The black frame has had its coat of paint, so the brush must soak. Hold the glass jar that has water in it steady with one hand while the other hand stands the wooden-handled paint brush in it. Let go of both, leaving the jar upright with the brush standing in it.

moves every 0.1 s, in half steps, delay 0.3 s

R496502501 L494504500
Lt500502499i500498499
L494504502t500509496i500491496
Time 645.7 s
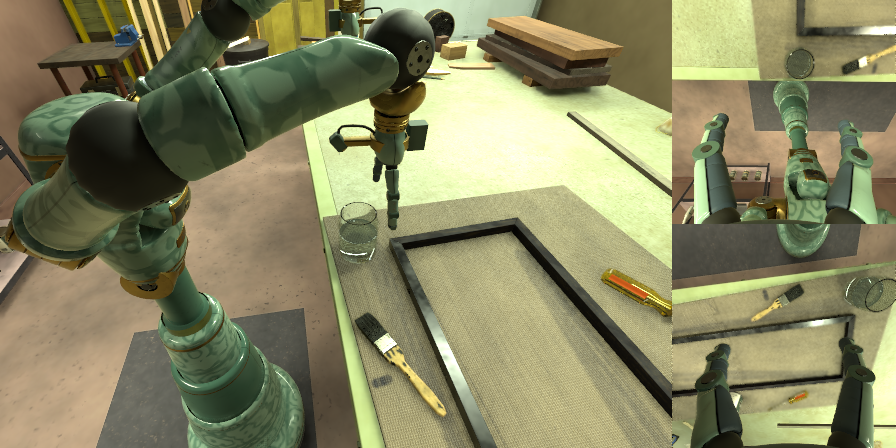C542 R517562331500600500490500600083t500451596i500549597e459532306 L508547412500600500510500400083t500550596i500451597e450526427

Lt500517489i500483489
Lt500520485i500480485
Lt500515486i500484486
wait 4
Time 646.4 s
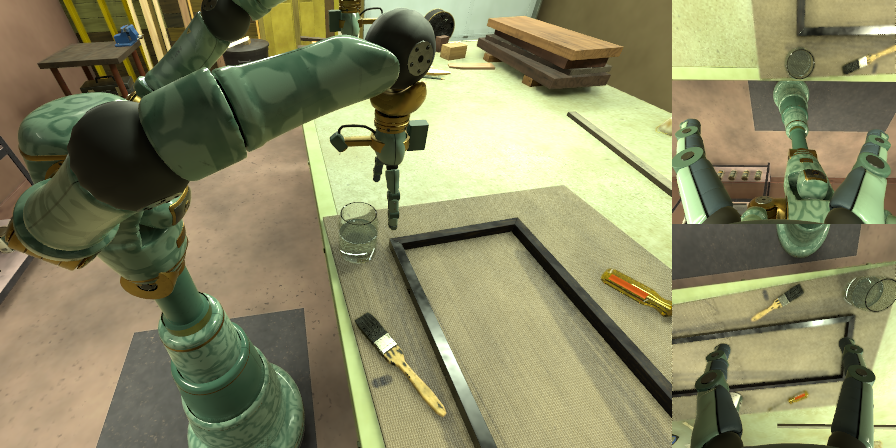C542 R517562331500600500490500600083t500451596i500549597e459532306 L508547412500600500510500400083t500571581i500432584e450526427

R494506502 L494506500
R494516502e507522502 L494516500t500504496e510526499
R496530499e511544501 L494532502e516548504
R498544499e513556500 L495546504e514560506
R496554501e511558497 L494556502e511560509
R494552502e510556499 L494554500e511558507
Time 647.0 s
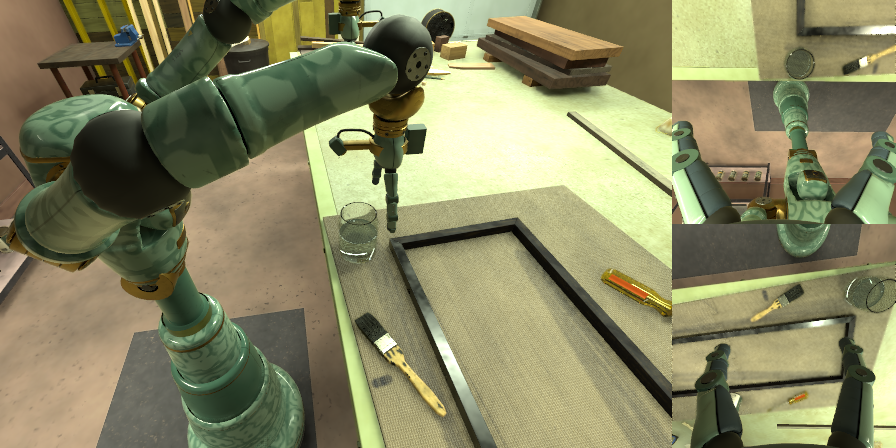C542 R516565331500600500490500600083t500450596i500549597e460536305 L508550412500600500510500400083t500570582i500431583e451531428

R494550500e509552502 L494550500e511554503
R496544501e509548503 L494546500e510550497
R496542501e508548506 L494544502e509548495
R496544501e507550504 L494544502e509550495
R496544501e507550504 L494544502e511552495
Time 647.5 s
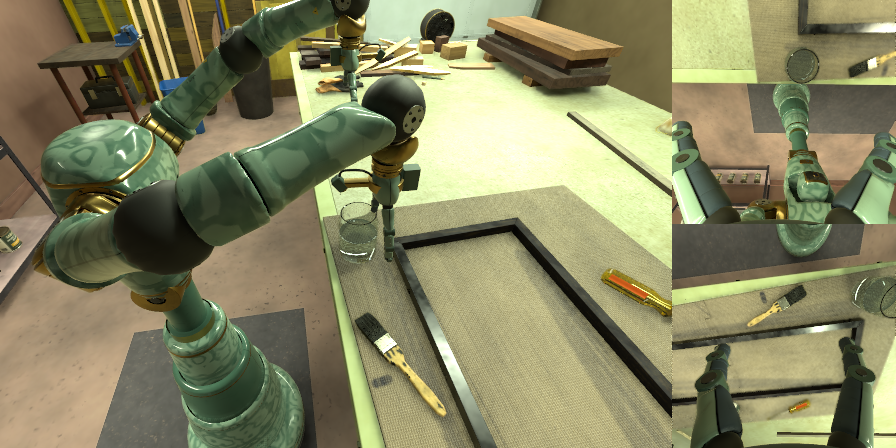C542 R517578331500600500490500600083t500450596i500549597e462551303 L508564412500600500510500400083t500570582i500431583e453546432

R496542499e509550503 L494544500e511552495
R494540500e509550503 L494544500e511550495
R494536502e511548507 L494536500e509546489
R496522501e509538510 L494522502e508534485
R496508501e509520510 Le506514486
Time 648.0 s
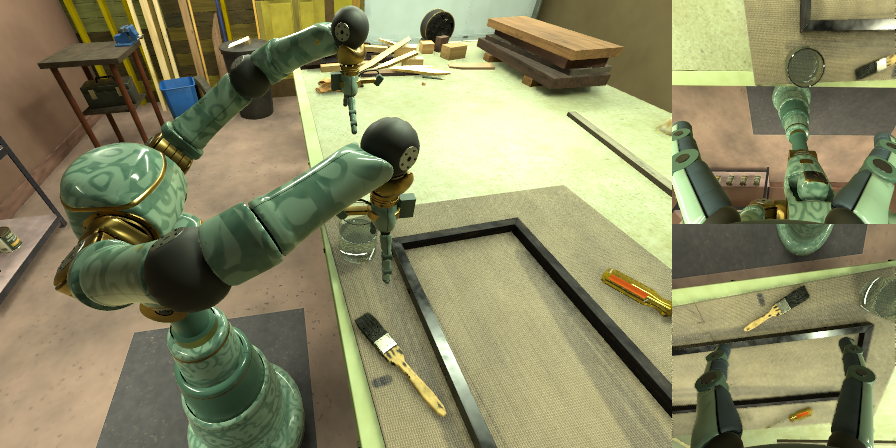C542 R517589331500600500490500600083t500450596i500549597e463565302 L508575412500600500510500400083t500570582i500431583e454559433

L494504500
hold
hold
hold
hold
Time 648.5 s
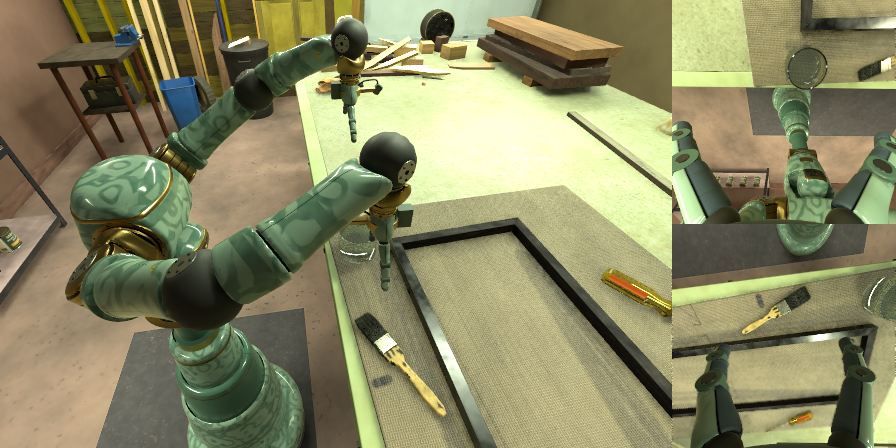C542 R516591331500600500490500600083t500450596i500549597e464570302 L508577412500600500510500400083t500570582i500431583e455563433

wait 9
R498504499500496500500t500506500i500491500 L492508502499502496500
R499508496500490500500t500512500i500488500 L491514505498502494500
R502512493500484500500i500489500 L488522508497504490500e485498527
R508516491498478501500t500510499i500490499 L486530508494508487500e479500540
R511520488498470501500t500507500i500489500 L482536510492510481500
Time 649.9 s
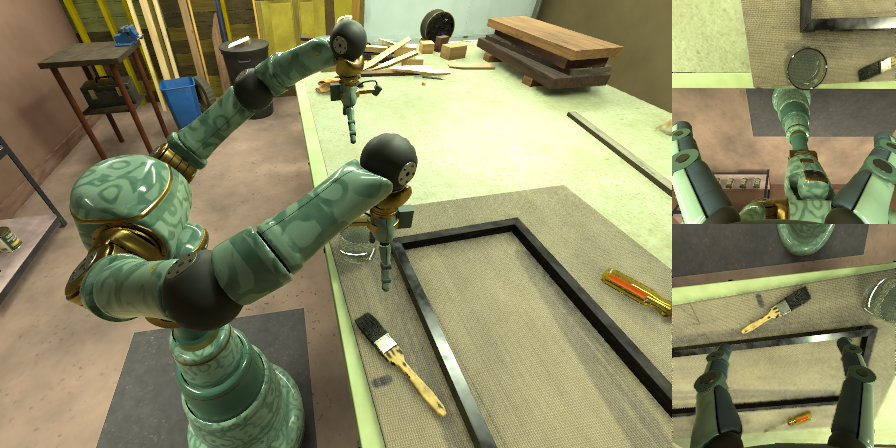C542 R517592331500600500487500599075t500456597i500542597e464571302 L508578412502600499509499400083t500570582i500431583e454564436

R512522486498464501500t500506500i500489500 L481544512491512478500
R514526485499464498500t500505500i500495500 L479550513491514476500
R514526485499464498500t500505500i500495500 L481550512491514476500
R512528484498462501500t500506500 L480548510491514476500
R512528484498462501500t500499500i500492499 L482548510491514476500
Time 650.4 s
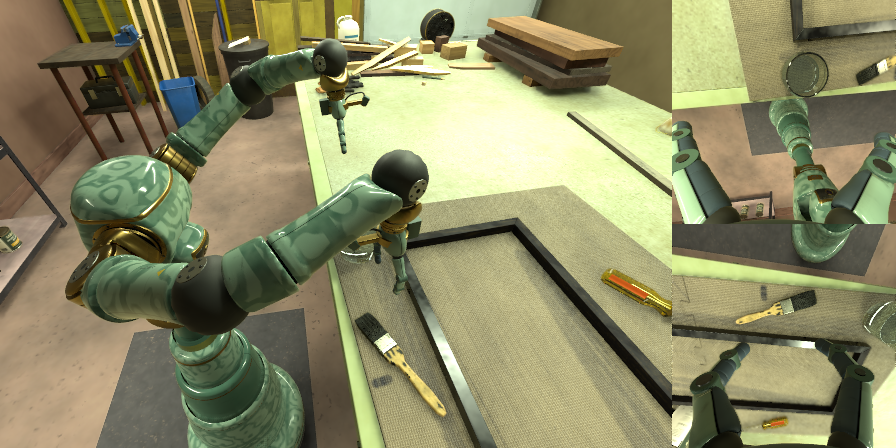C542 R521597328500600499460501592049t500468597i500528597e466574302 L504588415518598492498492400083t500570582i500431583e446568452

R512530486498464501500t500501500i500499500 L484546509490514474500
R512530486498464501500t500501500i500498500 L486546508490514474500
R511532486498462501500t500504500i500503500 L485544507491514476500
R511532486498462501500t500503500i500502500 L485544507491514476500
R511532486498464501500 L487542504491514476500
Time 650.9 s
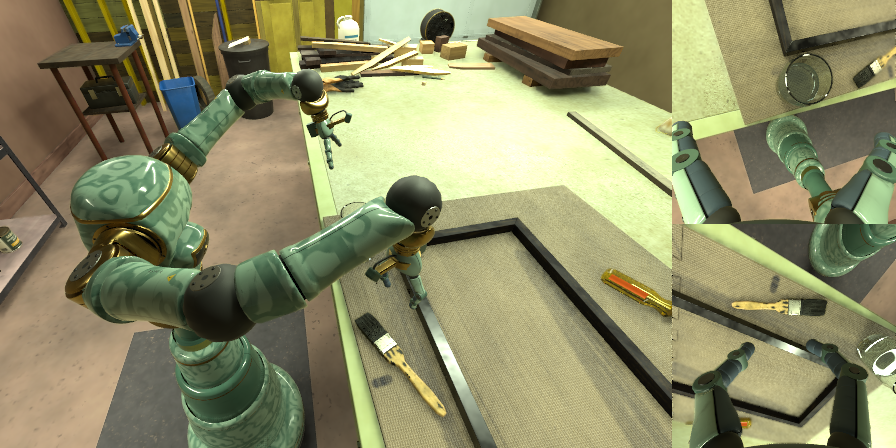C542 R525604324499600497432502573041t500472597i500523597e468578302 L501600417539590480483485403083t500570582i500431583e437578466

R511532486498464501500 L489542503490514474500
R509534487500462500500 L490540503490514474500
R509536487500462500500 L492540502491514476500
R509536487498464501500 L492538500493514475500
R509538487498464499500 L494538500493514475500
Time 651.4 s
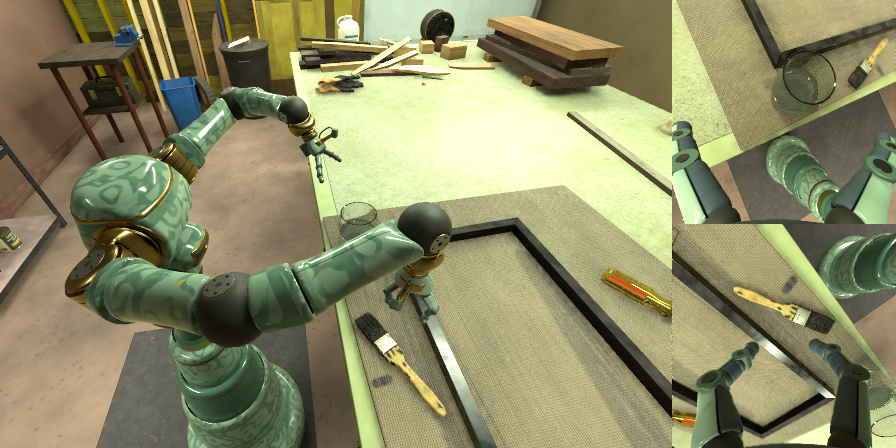C542 R529612320500600496411502545040t500474597i500525597e469582302 L499611419555576466467483407083t500570582i500431583e428589474

R509538487498462501500 L494538500490514474500
R509538489498462501500 L495536497490514474500
R507540489500464500500 L497534497491514476500
R507540489500464500500 L499534496491514476500
R507542488498462501500 L499532496490514474500
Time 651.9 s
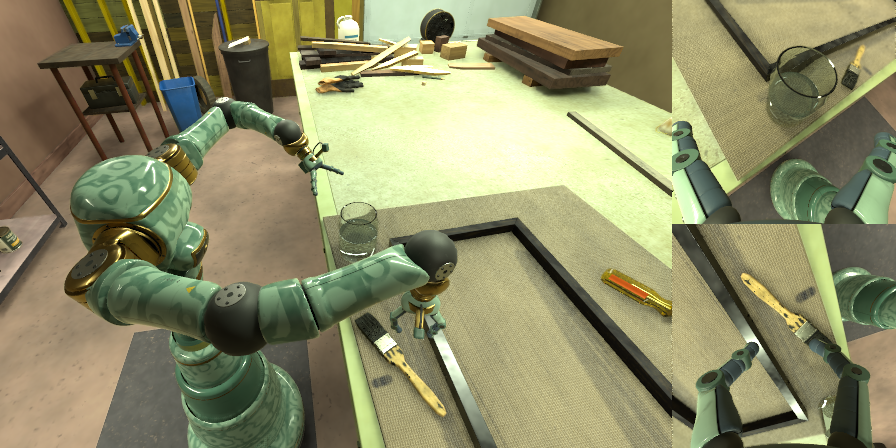C542 R533622317501600495401501512040t500474597i500525597e471587303 L498620419565559452451485414083t500570582i500431583e420597478

R507542489498462501500 L498532494490514474500
R505542490498464501500 L500530492491514476500
R505544490498464501500 L501528489491514476500
R505540490499466498500 L502524491491512478500
R504538493500470500500 L504522493494510479500
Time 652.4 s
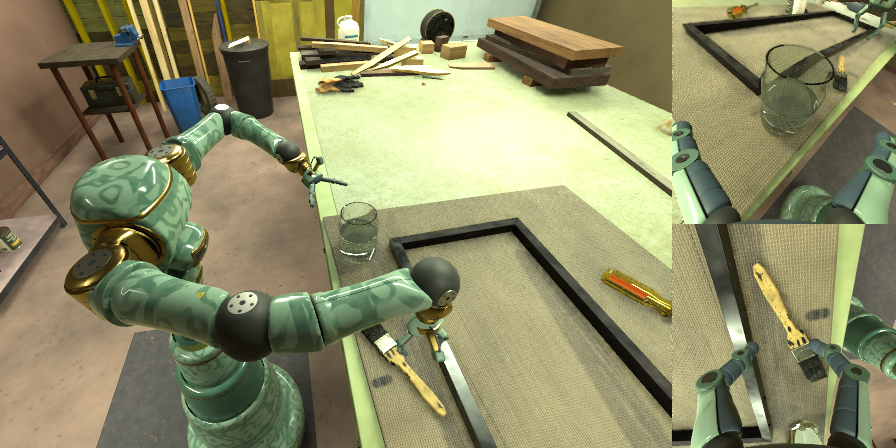C542 R535633314502600494402501478040t500474597i500525597e472593303 L498628417569538439437490423083t500570582i500431583e417602479

R502536493500472500500 L502520493496510480500
R502534493498472501500 L502520493495510485500
R500528494498478501500 L501516496496508487500
R499520496500484500500 L499510498497506489500
R498514499500490500500 L498506499498504492500
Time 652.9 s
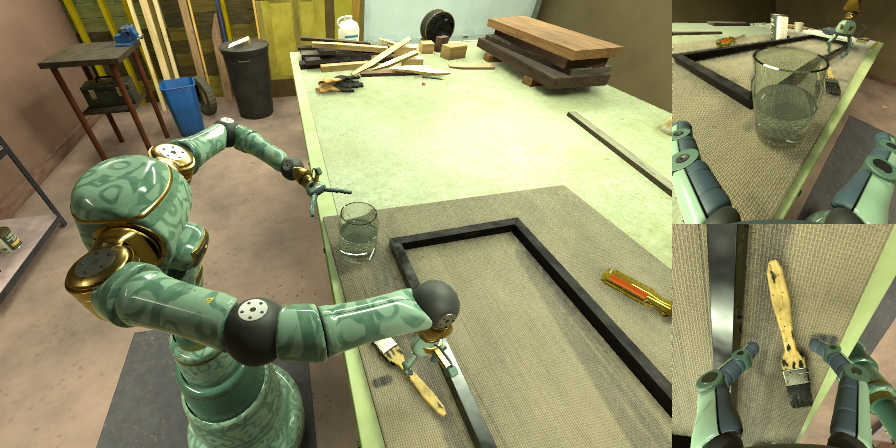C542 R538643312503600494413500452040t500474597i500525597e473598304 L500633415568522431429498429083t500570582i500431583e417614478

hold
hold
hold
hold
hold
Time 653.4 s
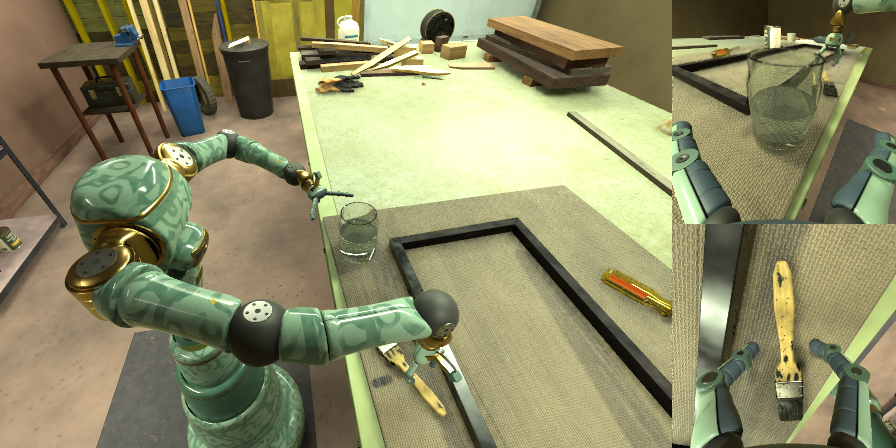C542 R538645312504600494417500445040t500474597i500525597e474599305 L500634415567517428427500432083t500570582i500431583e416619477

R493502498 L494504502
hold
R493500498
hold
R496502499
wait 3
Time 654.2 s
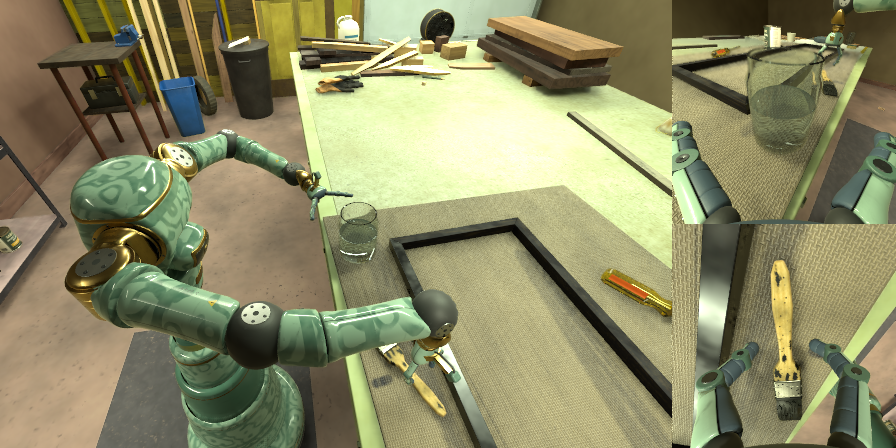C542 R538646312504600494417500445040t500474597i500525597e473599304 L499634415567517428427500432083t500570582i500431583e416619477

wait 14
R496506499 L501504496
R496510499 L507506488
R496518499 L515508481
R496526499 L521510473
R495532497 L527512465e545510482
R497534497 L532514461
R498532499 L531512464
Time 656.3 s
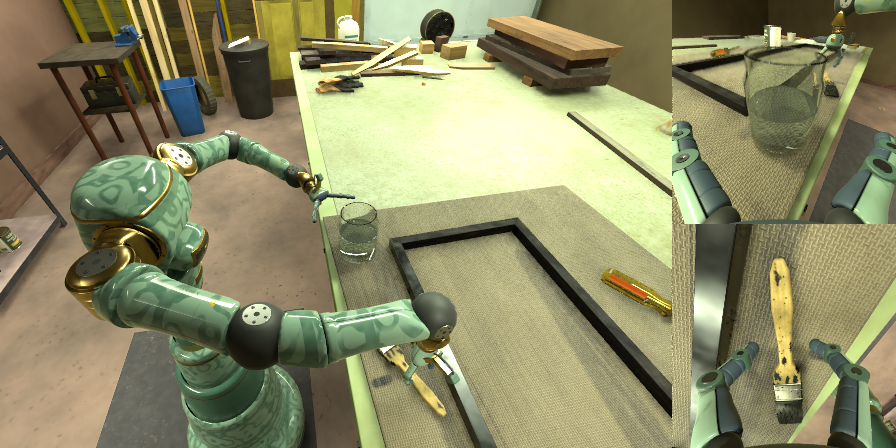C542 R537648312504600494417500445040t500474597i500525597e473601304 L502635412567517428427500432083t500570582i500431583e420620475

R496528499 L528510469
R496520499 L520508477
R496514499 L514506483
R494508502 L507504489
L505502494
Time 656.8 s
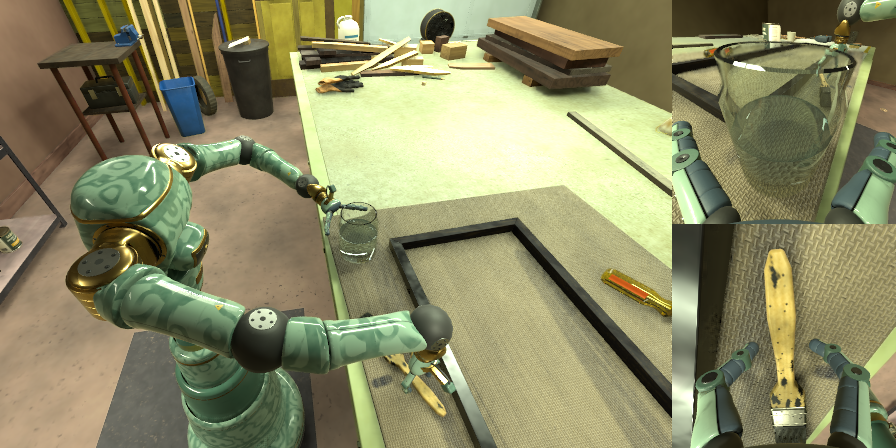C542 R538656312504600494417500445040t500474597i500525597e473605305 L510638403567517428427500432083t500570582i500431583e431622470

R496504499
hold
hold
L498502499
hold
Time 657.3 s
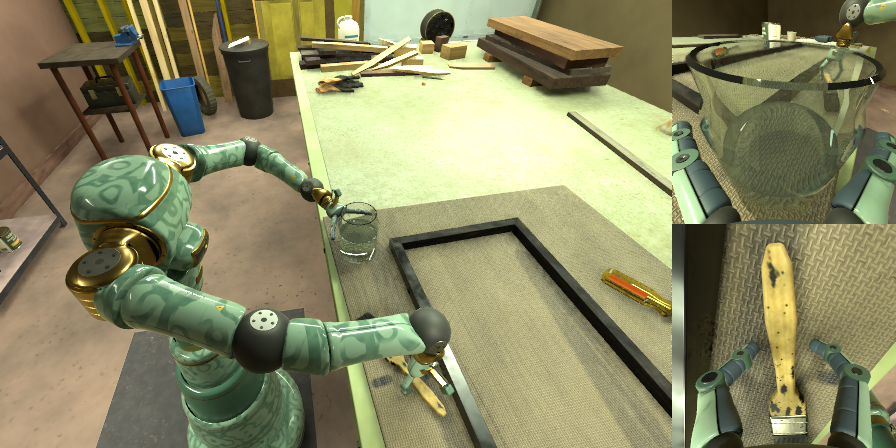C542 R538657312504600494417500445040t500474596i500525597e474605306 L512638401567517428427500432083t500570582i500431583e433622469

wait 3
R496502499t500505500i500495500 L498502501
hold
L496502501
Rt500505500i500495500
Rt500505500i500495500
Rt500505500i500495500
Rt500506500i500495500
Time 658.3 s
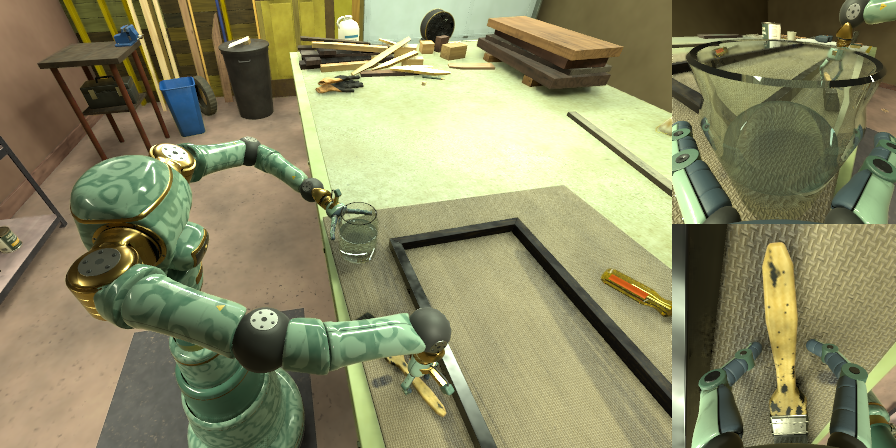C542 R538657312504600494417500445033t500478597i500522597e474605306 L512638401567517428427500432083t500570582i500431583e433622469

Rt500506500i500495500
Ri500495500 Lt500495505i500504504
R495504497t500506499i500495500 Lt500488510i500512509
Rt500506499i500495500 Lt500480515i500520514
Rt500507497i500492497 Lt500481511i500519511
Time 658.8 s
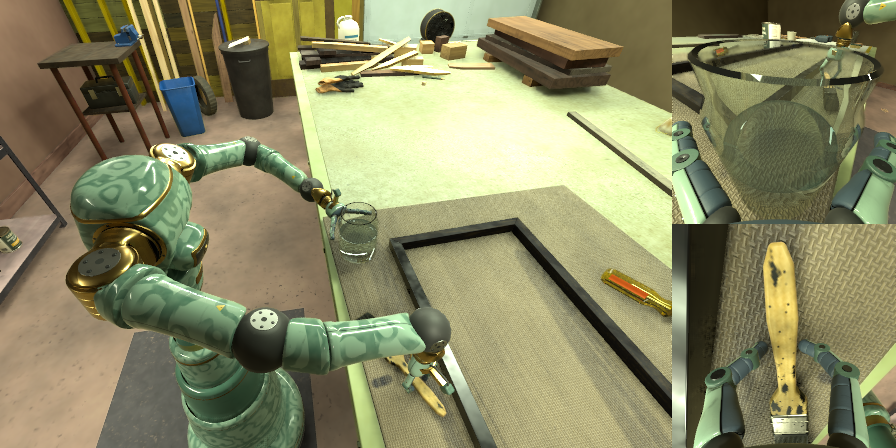C542 R538657312504600494417500445021t500483597i500515597e474605306 L512638401567517428427500432083t500570582i500431583e433622469

Rt500520490i500474485
Rt500529481i500463469 Lt500489503i500512504
Rt500531478i500462463 Li500517505
Li500523506
Ri500462464 Li500528507
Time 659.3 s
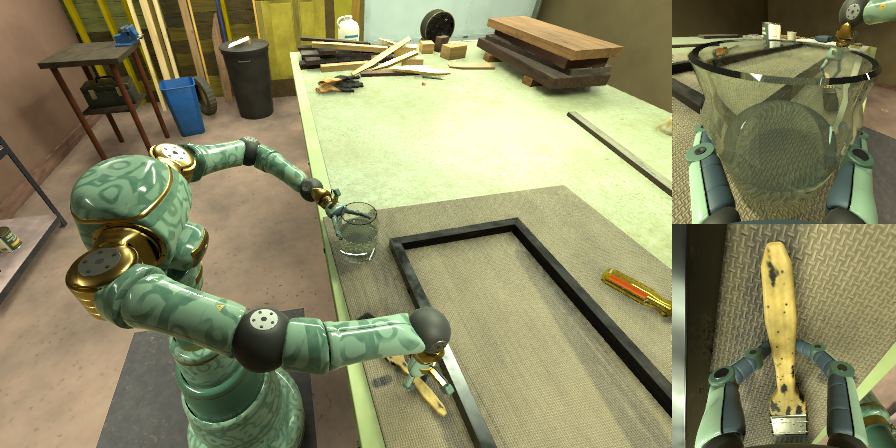C542 R538657312504600494417500445016t500486596i500513596e474605306 L512638401567517428427500432083t500552595i500445594e433622469

Li500530507
Rt500529479 Lt500490503i500528507
hold
hold
R496496499499498498500
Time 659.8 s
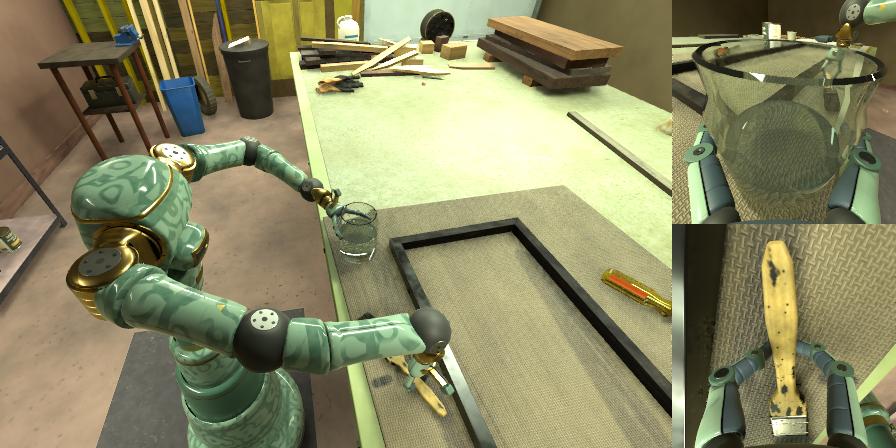C542 R538657312504600494417500445014t500487595i500512596e474605306 L512638401567517428427500432083t500554593i500450596e433622469

R496488499
R495474504499496496500
R494460508498494492500
R491440513496490487500
R491424517492486481500
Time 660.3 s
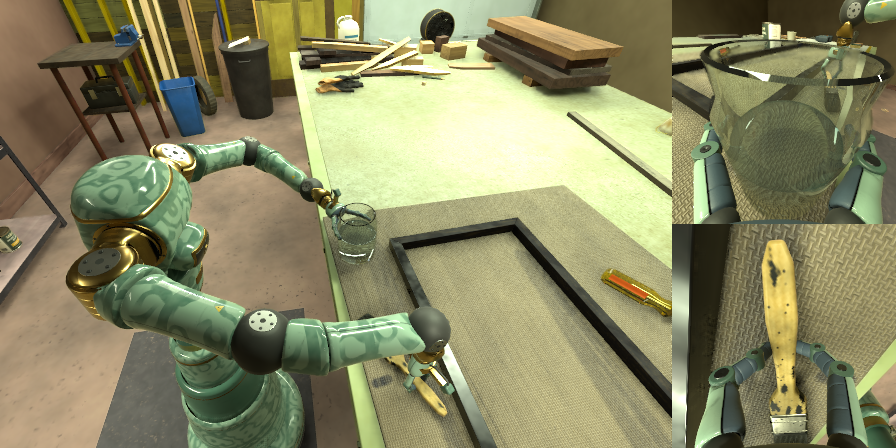C542 R538655312505600494417500444014t500487595i500512596e473603304 L512638401567517428427500432083t500556592i500452597e433622469

R490414524492484480500e485444477
R490408530491482478500
R489406534488480474500
R488406537488478474500
R488408543490478474500 Li500522504
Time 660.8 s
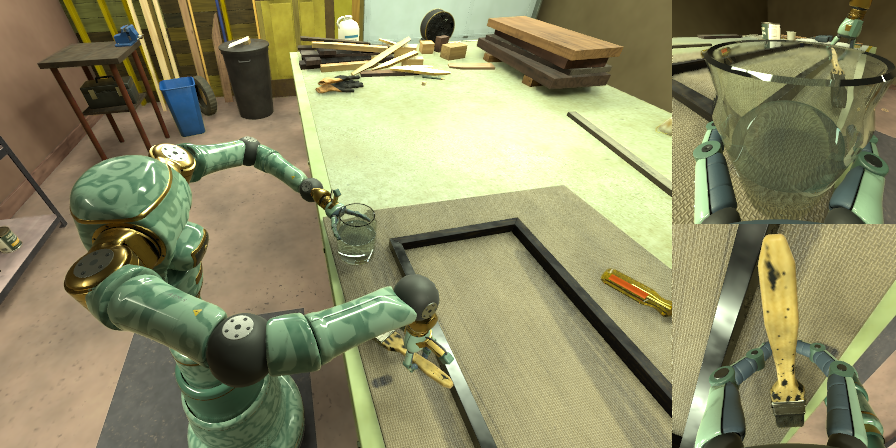C542 R536636316520597489425508434014t500487595i500512596e468591296 L512638401567517428427500432083t500557591i500453597e433622469

R487412548489478472500
R486418552488478472500
R487424554488478472500
R486430558489478472500
R485434563490478474500
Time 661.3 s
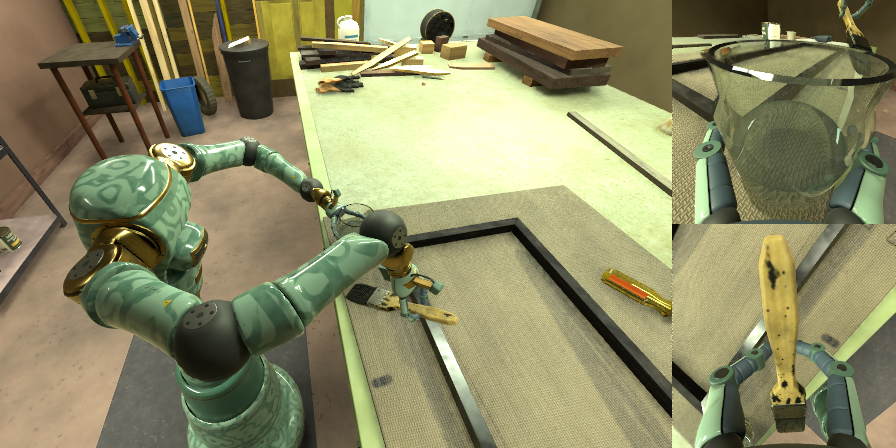C542 R534611328546588486443517420014t500487595i500512596e465581295 L512638401567517428427500432083t500557591i500453598e433622469

R485440567488478474500
R483444570488478472500e499464532
R483450574489478472500
R481456577489478472500
R480462581489478472500
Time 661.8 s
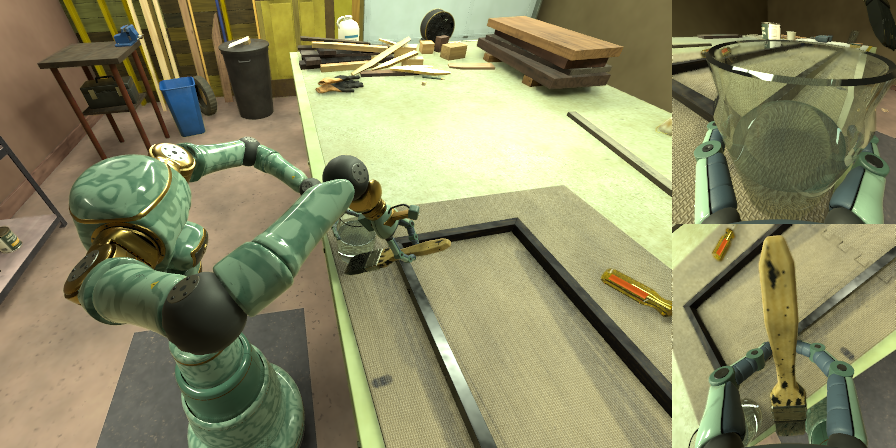C542 R532593344569572489465519408014t500487595i500512596e464572300 L512638401567517428427500432083t500557591i500453598e433622469

R482466585489480472500
R481472589488480472500
R481476591488478474500
R481482591490478474500t500529480i500462463
R481488589490480474500e503486560
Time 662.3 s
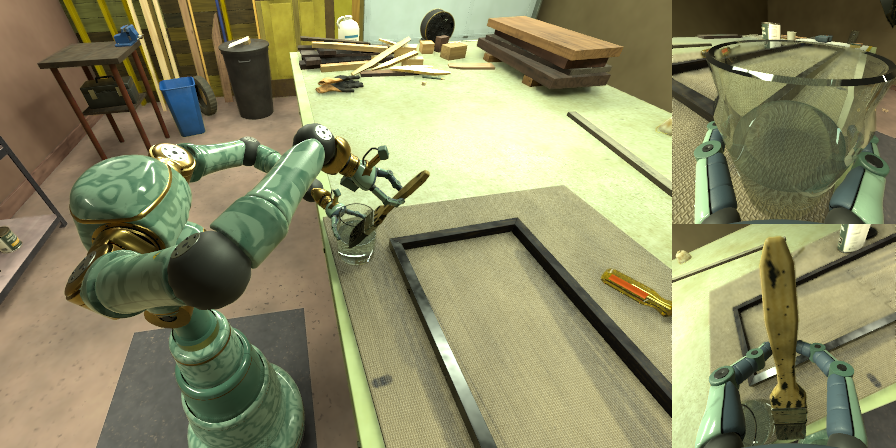C542 R528582366586551498489515402014t500487595i500512596e466567311 L512638401567517428427500432083t500557591i500453598e433622469

R482494585491482478500e501488560
R483496576492484480500
R486498565493486483500
R488500552494490487500
R491502534497492490500
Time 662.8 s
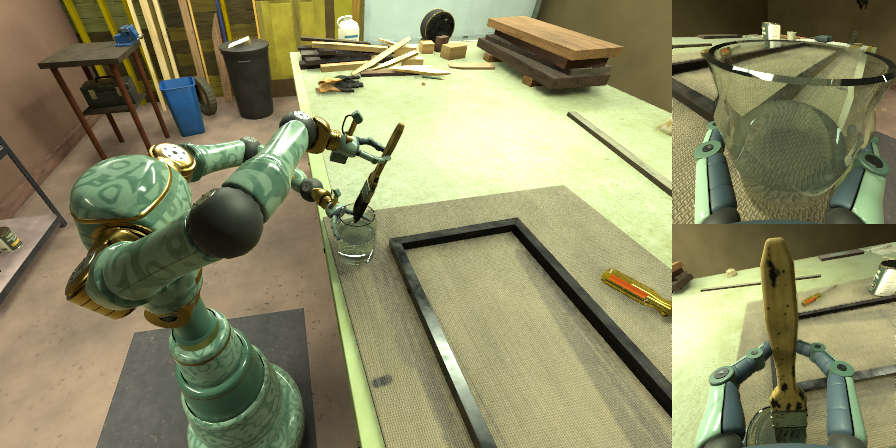C542 R524577390595530511509505401014t500487595i500512596e467564326 L512638401567517428427500432083t500557591i500453598e433622469

R493502519498494494500
R494502508
R496500499499500498500
hold
hold
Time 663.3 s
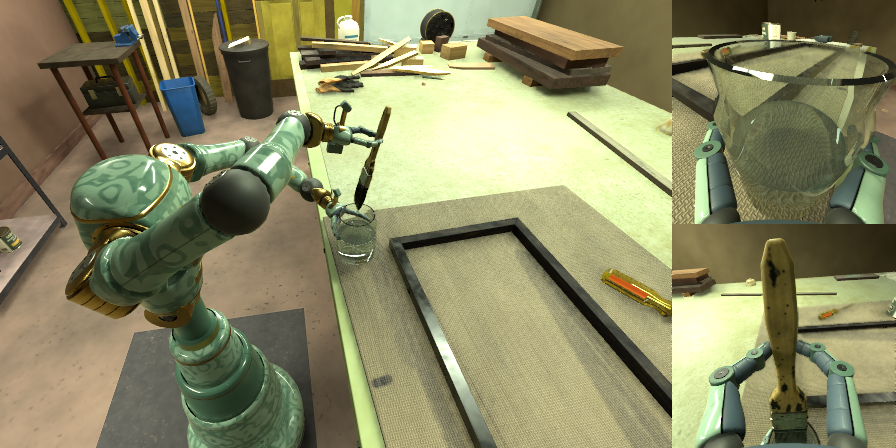C542 R522577402596522517518500402014t500487595i500512596e467564332 L512638401567517428427500432083t500557591i500453598e433622469

hold
hold
R499502496
R501502496
hold
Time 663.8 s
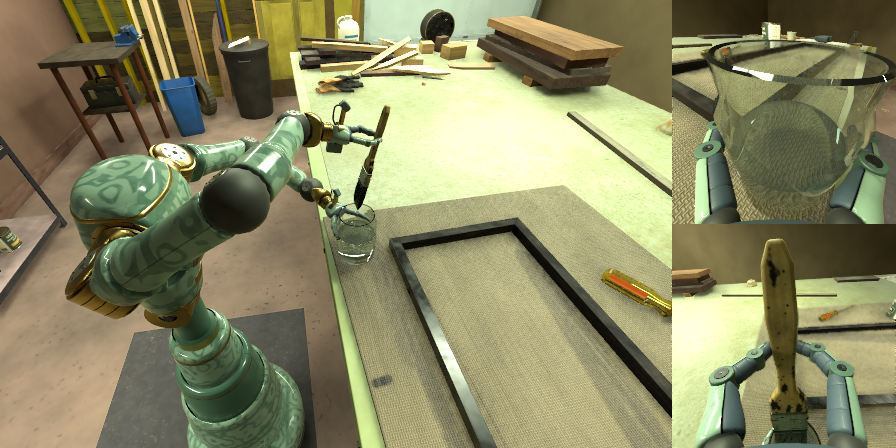C542 R522577402596521517517500402014t500487595i500512596e467564332 L512638401567517428427500432083t500557591i500453598e433622469

hold
hold
R496510495
R496518495
R496532495499500502500 L499502498
